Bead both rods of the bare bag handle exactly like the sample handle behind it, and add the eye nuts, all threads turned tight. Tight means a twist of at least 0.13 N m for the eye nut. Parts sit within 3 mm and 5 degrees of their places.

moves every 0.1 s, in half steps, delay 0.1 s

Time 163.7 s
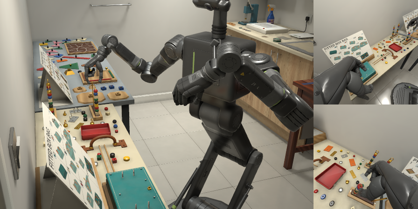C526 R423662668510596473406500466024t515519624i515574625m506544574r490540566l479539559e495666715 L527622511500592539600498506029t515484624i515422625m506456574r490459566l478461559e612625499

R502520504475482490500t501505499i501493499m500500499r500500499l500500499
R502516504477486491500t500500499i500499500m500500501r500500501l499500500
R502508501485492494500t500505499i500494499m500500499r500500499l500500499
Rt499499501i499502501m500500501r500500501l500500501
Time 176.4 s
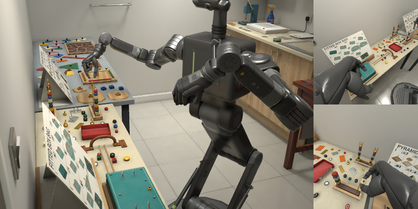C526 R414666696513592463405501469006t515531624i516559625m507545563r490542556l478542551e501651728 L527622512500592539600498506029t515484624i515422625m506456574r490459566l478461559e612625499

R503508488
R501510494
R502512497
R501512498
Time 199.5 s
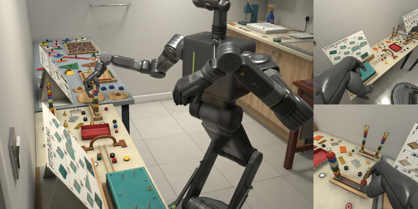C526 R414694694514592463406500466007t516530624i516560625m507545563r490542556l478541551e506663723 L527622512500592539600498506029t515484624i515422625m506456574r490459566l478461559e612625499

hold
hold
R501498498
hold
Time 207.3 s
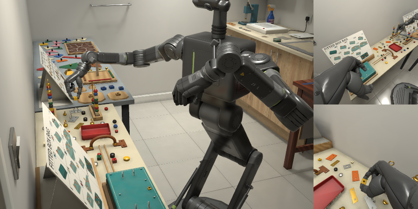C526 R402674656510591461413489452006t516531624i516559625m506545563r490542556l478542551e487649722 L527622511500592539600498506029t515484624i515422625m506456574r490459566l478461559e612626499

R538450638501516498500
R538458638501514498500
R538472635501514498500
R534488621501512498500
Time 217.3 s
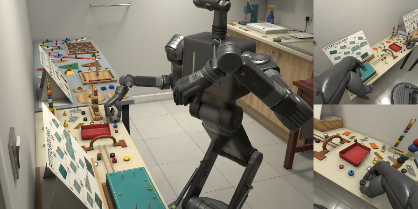C526 R448712656516592464409500460009t515527625i516558626m507543574r490540566l478539559e534677712 L528622511500592539600498506029t515484624i515422625m506456574r490459566l478461559e612626499

R499494502t501516496i502487495m500500497r500500497
R495478509t502516496i502487496m500500497r500500497l501501497
R491460520m500500497r500500497
R489448535i502486495m500500497r500500497l500500498
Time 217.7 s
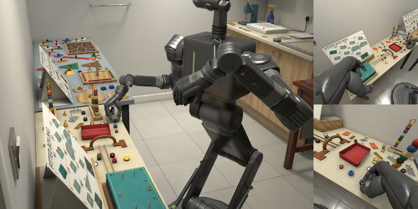C526 R448709657516592464409500460007t515528624i516558626m507543570r490540562l479540556e533676714 L528622511500592539600498506029t515484624i515422625m506456574r490459566l478461559e612626499

R490444550m500500497r500500497l500500498
R492434567
R491428580500502500500m500500497r500501497l500501498
R491418596500504500500
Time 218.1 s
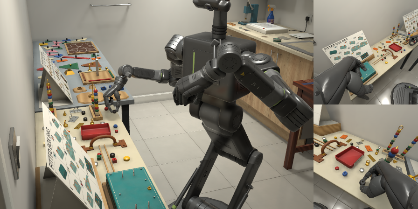C526 R446697668515592464408500460007t515528624i516557626m507544567r490540559l479540554e532670721 L528622511500592539600498506029t515484624i515422625m506456574r490459566l478461559e612626499

R488412604501504498500m500500497l500501498
R480406606501504498500
R467408601500504500500m500501498r499501499
R441414586500504500500
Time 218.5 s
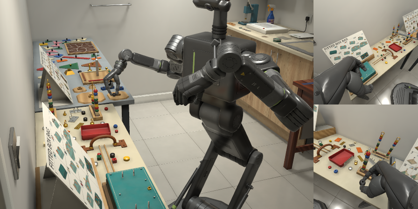C526 R443680689515592464407500463007t515528624i516557626m507544564r490541557l478541552e528661728 L528622512500592539600498506029t515484624i515422625m506456574r490459566l478461559e612626499

R414424568500504500500
R389442536501504498500r500502499
R382464508501504498500
R400482489503504499500
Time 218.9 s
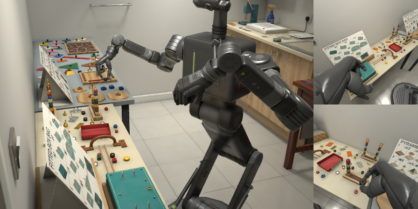C526 R429667700514592463406500465007t515528624i516557626m507545563r490542556l478541551e515654731 L528622512500592539600498506029t515484624i515422625m506456574r490459566l478461559e612626499

R427492486502504501500
R463498488
hold
hold
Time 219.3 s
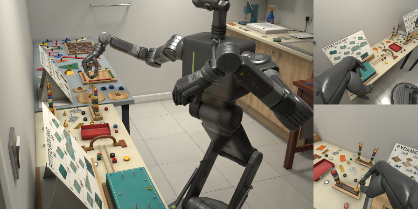C526 R413665699514592463406500466007t515528624i516557626m507545563r490543556l478541551e501648730 L527622511500592539600498506029t515484624i515422625m506456574r490459566l478461559e612626499

hold
hold
hold
hold
R500498496
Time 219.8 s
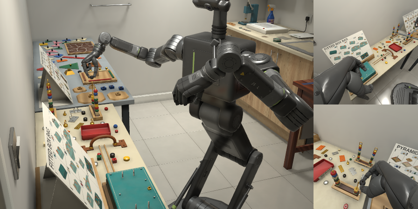C526 R413665699513592463406500467007t515528624i516557626m507545563r490543556l478541551e501648730 L527622512500592539600498506029t515484624i515422625m506456574r490459566l478461559e612626499

hold
hold
R502496497
hold
hold
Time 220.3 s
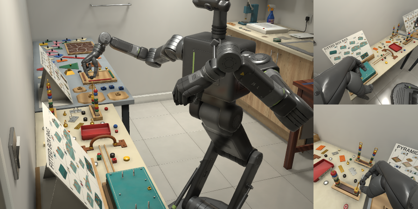C526 R413665698513592463406500467007t515528624i516557626m507545563r490543556l478541551e501649730 L527622512500592539600498506029t515484624i515422625m506456574r490459566l478461559e612626499

R501500494
R502502489
R502502485
R501502482
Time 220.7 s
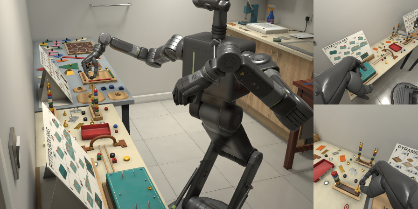C526 R413666697513592463406500467007t515528624i516557626m507545563r490543556l478541551e501649730 L527622512500592539600498506029t515484624i515422625m506456574r490459566l478461559e612626499

R502504485
R502506489
R501508494
R500510496
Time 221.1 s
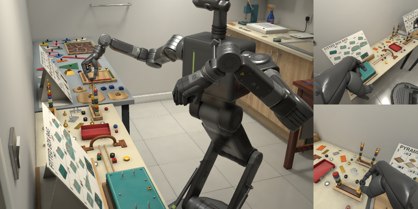C526 R413667695513592463406500467007t515528624i516557626m507545563r490543556l478541551e502650729 L527622512500592539600498506029t515484624i515422625m506456574r490459566l478461559e612626499

R501514498
R501518498
R501530498
R501544498e510508499
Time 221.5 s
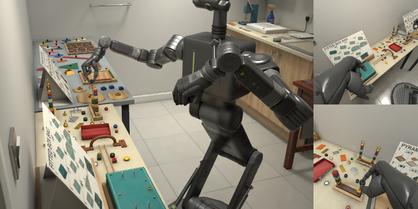C526 R413671695513592463406500467007t515528624i516557626m507545563r490543556l478541551e502651729 L527622512500592539600498506029t515484624i515422625m506456574r490459566l478461559e612626499

R501564498
R501576498
R501576498
R499558497
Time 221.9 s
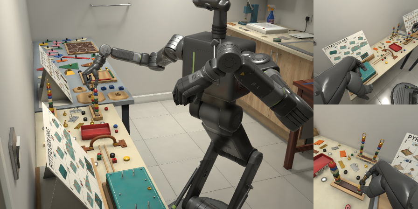C526 R413684695513592463406500467007t515528624i516557626m507545563r490543556l478541551e505654728 L527622512500592539600498506029t515484624i515422625m506456574r490459566l478461559e612625499

R499532497
hold
hold
Rt501511497i502491497
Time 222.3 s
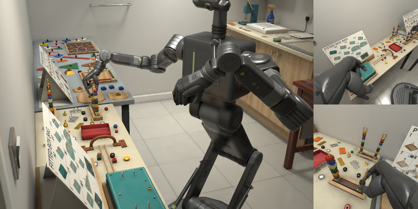C526 R413690695513592463406500467007t515528624i516557626m507545563r490543556l478541551e505656727 L528622512500592539600498506029t515484624i515422625m506456574r490459566l478461559e612625499

Rt501507498i501495498
R501500498t500503499i500497499
Rt500501500i500499500
R499502497t500499500i499500500
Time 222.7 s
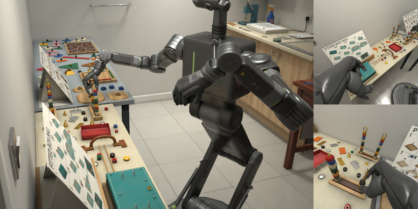C526 R413690695513592463406500467009t515528624i516558626m507545563r490543556l478541551e506656727 L527622512500592539600498506029t515484624i515422625m506456574r490459566l478461559e612625499

R499502497t500499500i500501500
Rt500498500i500502500
R501502498t500498500i500503500
R502492497t500492500i499511500m500500503r500498504l500499502
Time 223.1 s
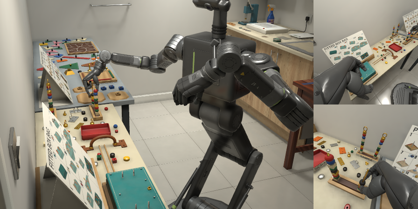C526 R413690695513592463406500467012t515525624i516560626m507545563r490543556l478541551e505657727 L527622512500592539600498506029t515484624i515422625m506456574r490459566l478461559e612625499

R502474497t500488500i499516500m500500505r500499504l500498505
R499446497t500490500i499514500m500497506r500498507
R498422499t500496500m499499506
R501406498t500501500m499500506r500500503l501500502
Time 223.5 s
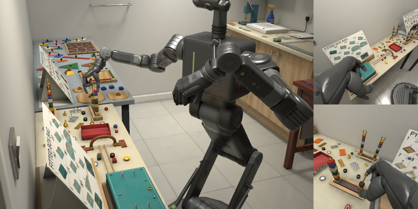C526 R413684695513592463406500467030t515514624i515576626m507543569r490541562l478539556e505655727 L527622512500592539600498506029t515484624i515422625m506456574r490459566l478461559e612625499

R501402498r500500502e483464513
R502412497r500500502l501500502e482466511
R499430497l500500502e484474507
R501456498m500500501r500500502e489486503
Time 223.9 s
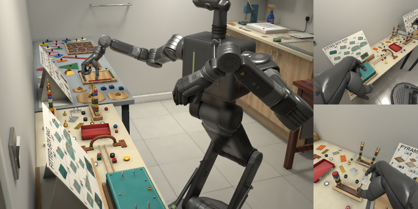C526 R413666695513592463406500467029t515516624i515578626m506544573r490541565l479539558e502649730 L527622512500592539600498506029t515484624i515422625m506456574r490459566l478461559e612625499

Rl500500501
R501494498
hold
hold
Re499510495
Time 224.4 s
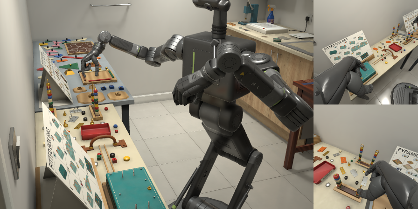C526 R413662695513592463406500467029t515516624i515578626m506543574r490541566l478539559e501647730 L527622512500592539600498506029t515484624i515422625m506456574r490459566l478461559e612625499

Re491526483
Re485540473
Re481542468
Re478540466
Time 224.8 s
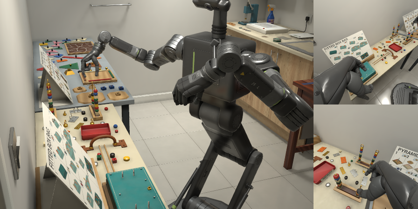C526 R413662695513592463406500467029t515516624i515578626m506543574r490541566l478539559e499651727 L527622512500592539600498506029t515484624i515422625m506456574r490459566l478461559e612625499

Re477538464
Re476536461
Re475534460
Re480524470
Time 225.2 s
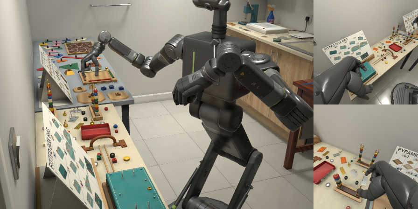C526 R413662695513592463406500467029t515516624i515578626m506543574r490541566l478539559e495659720 L527622512500592539600498506029t515484624i515422625m506456574r490459566l478461559e612625499

hold
hold
hold
R496498479503506499500
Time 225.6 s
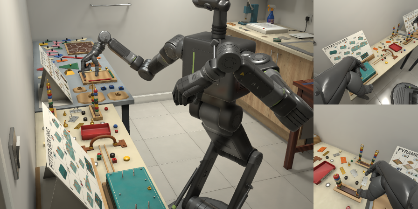C526 R413663695513592463406500467029t515516624i515578626m506543574r490541566l478539559e492662716 L527622511500592539600498506029t515484624i515422625m506456574r490459566l478461559e612625499

R491498456507512500500
R482500423512520500500
R475502403516526500500
R465512385519530499500
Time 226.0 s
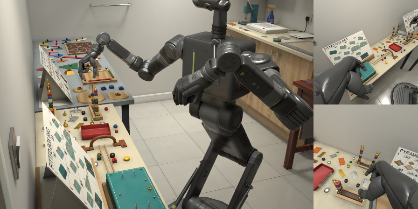C526 R410663683510594468402503478029t515516624i515578626m506543574r490541566l478539559e491663715 L527622512500592539600498506029t515484624i515422625m506456574r490459566l478461559e612625499

R458526381519534499500
R450542386519534499500
R443554395519536499500
R437566408519536499500
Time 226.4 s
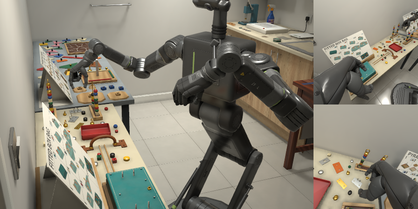C526 R400671661505598480400505502029t515516624i515578626m506543574r490541566l478539559e480657712 L527622511500592539600498506029t515484624i515422625m506456574r490459566l478461559e612625499

R435578421521536500500e433490436
R432588433521536500500
R431594439519536499500
R433590448518534501500
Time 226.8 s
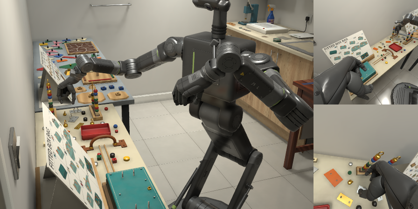C526 R388685649502600491403504523029t515516624i515578626m506543574r490541566l478539559e470656701 L527622511500592539600498506029t515484624i515422625m506456574r490459566l478461559e612625499

R440584452518530501500
R453566461513524501500
R469546473509518501500
R485524487506510501500
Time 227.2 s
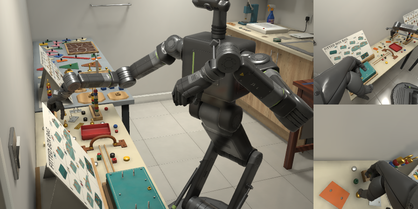C526 R377700641502600501409501542029t515516624i515578626m506543574r490541566l478539559e463661679 L527622511500592539600497506029t515484624i515422625m506456574r490459566l478461559e612625499

hold
R502500501
hold
hold
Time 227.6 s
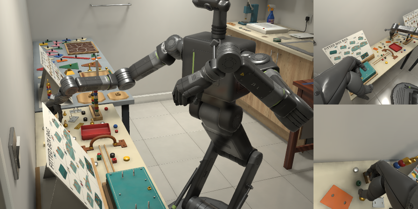C526 R376703640501600503410499544029t515516624i515578626m506543574r490541566l478539559e462661674 L527622511500592539600498506029t515484624i515422625m506456574r490459566l478461559e612625499

hold
R502498501
R502496504
R504496505
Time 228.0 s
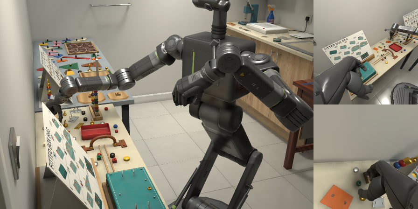C526 R376703639501600503410500544029t515516624i515578626m506543574r490541566l478539559e462661674 L527622511500592539600497506029t515484624i515422625m506456574r490459566l478461559e612625499

hold
hold
hold
R503510499t500503500i500495500
R503522499t500505500i500493500
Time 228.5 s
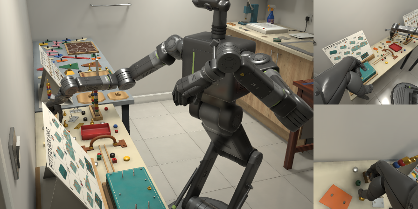C526 R376703640501600503410500544029t515516624i515577626m506543574r490541566l478539559e462661675 L527622511500592539600497506029t515484624i515422625m506456574r490459566l478461559e612625499

R503532499t500505500i500493500
R500530500t500505500i500492499
R501526498500500500500t500504500i500492499
R503520499t500504500i500493500
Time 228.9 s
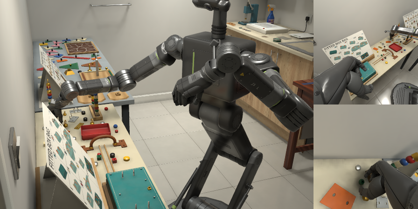C526 R376710640501600503410500544018t515523625i515567625m506543574r490541566l478539559e463663673 L527622511500592539600498506029t515484624i515422625m506456574r490459566l478461559e612625499

R503510499t500505500i500495500
R502504501t500505500i501495500
R502500501t500505500i501494500
R502500501t500505500i501495500
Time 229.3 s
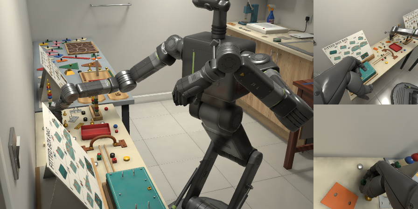C526 R376712640501600503410500544010t515527625i516562626m506544574r490541566l478539559e463664673 L527622511500592539600498506029t515484624i515422625m506456574r490459566l478461559e612625499

R502498501t500503499i500497499
R502496501t501508498i501493497m500500498r500500498l500500499
Rt501513496i502488495m500500497r500500497l501500497
R502492501t501515496i502486495
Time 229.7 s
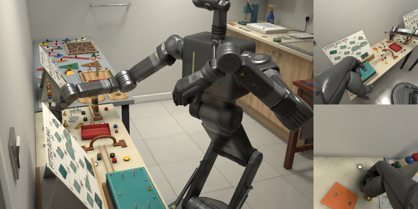C526 R376712640501600503410500544008t515529624i516560625m506544573r490541565l478539559e463664673 L527622511500592539600498506029t515484624i515422625m506456574r490459566l478461559e612625499

R503476502t501515496m500500497r500500497l501501497
R504456505m500500497r500500497
R510438506m500500497l500500498
R517428507500498500500m500500497r500500497l500500498
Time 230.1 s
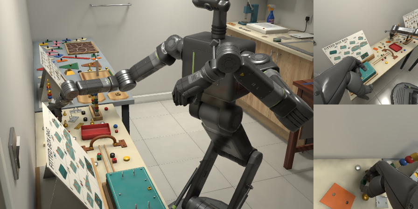C526 R377705640501600503410500544007t516529624i516559625m506544569r490541561l479540555e463662675 L527622511500592539600497506029t515484624i515422625m506456574r490459566l478461559e612625499

R526418511500490500500
R535406516500482500500m500500497r500501497l500501498e499474557
R543392518500474500500e499464569
R548384521499470497500m500500497r500501498l500501498
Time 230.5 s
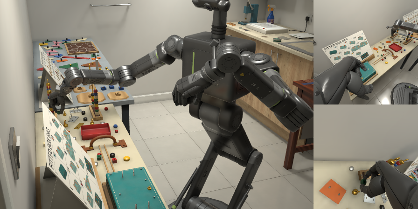C526 R382690642500600504407499537007t516529624i516559625m506544567r490541558l479541553e463660681 L527622511500592539600497506029t515484624i515422625m506456574r490459566l478461559e612625499

R554382531499466497500
R557386545499466497500m500501497r499501498l500501499
R560406564500468500500
R560424576500470500500e545468590
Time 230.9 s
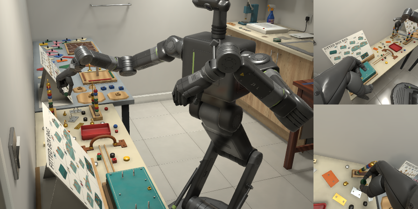C526 R393666651500600504401500513008t516529624i516559625m506545563r490542556l478542551e466648701 L527622511500592539600498506029t515484624i515422625m506456574r490459566l478461559e612625499

R556450588500470500500e559506571
R552472594499470497500
R547494606499470497500
R546508617501470498500
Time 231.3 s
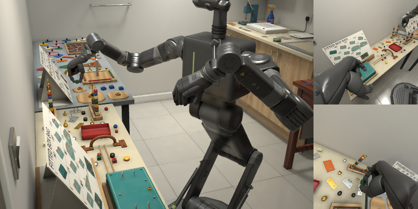C526 R402659666500600503400500495008t516529624i516559625m506545563r490542556l478542551e474650711 L527622511500592539600498506029t515484624i515422625m506456574r490459566l478461559e612626499

R545520623501470498500
R542524619500470500500
R535522603500474500500
R527518578502480501500
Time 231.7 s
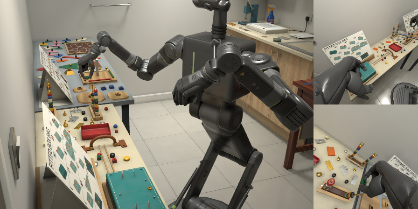C526 R411663689499600502403499474008t516530624i516559625m506545563r490542556l478542551e489662715 L527622511500592539600498506029t515484624i515422625m506456574r490459566l478461559e612625499

R517510547503486499500
R509504521
hold
hold
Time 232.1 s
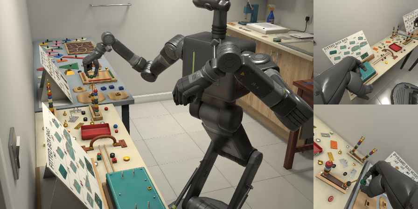C526 R414665698499600503406500467008t516530624i516559625m506545563r490542556l478542551e495665716 L527622511500592539600498506029t515484624i515422625m506456574r490459566l478461559e612625499

hold
hold
hold
R500498496
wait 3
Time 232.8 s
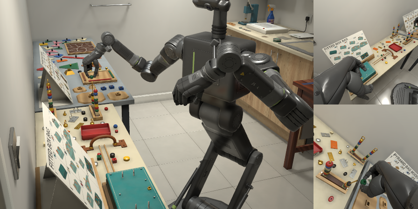C526 R414665698499600503406500467008t516530624i516559625m506545563r490542556l478542551e495664716 L527622511500592539600498506029t515484624i515422625m506456574r490459566l478461559e612625499

R501500494
R503500488
R504502481
R504504481
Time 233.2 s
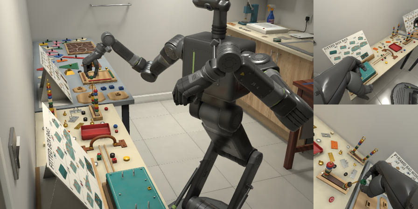C526 R414665696499600504406500467008t516530624i516559625m506545563r490542556l478542551e495665716 L527622511500592539600498506029t515484624i515422625m506456574r490459566l478461559e612625499

R503506483
R502506489
R501508494
R501512498
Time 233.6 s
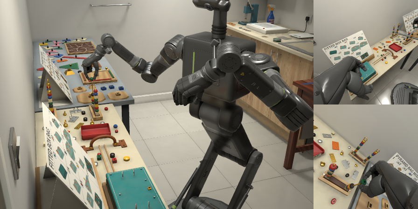C526 R414667694499600504406500467008t516530624i516559625m506545563r490542556l478542551e496666715 L527622511500592539600498506029t515484624i515422625m506456574r490459566l478461559e612625499

R501514498
R501516498
R501522498496500500500t499514496r500501500
R500528500489500496500
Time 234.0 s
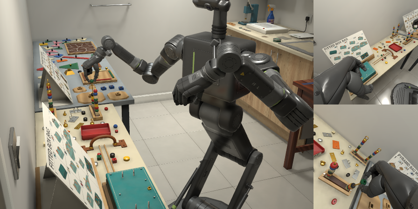C526 R414671694499600503406500467008t515530624i516559625m506545563r490542556l478542551e498668715 L527622511500592539600498506029t515484624i515422625m506456574r490459566l478461559e612625499

R498532503473500491500
R496532507458500485500
R497534510450500483500
R498536508450500483500t502514496
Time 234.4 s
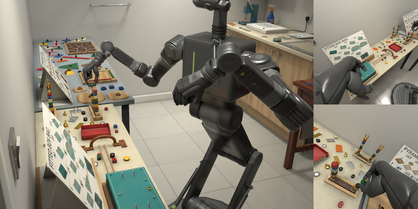C526 R414677694508597478406500467008t514530624i516559625m506545563r490543556l478542551e498671711 L527622511500592539600498506029t515484624i515422625m506456574r490459566l478461559e612625499

R499544506466500487500
R499546502483500493500
R501530498
R501512498
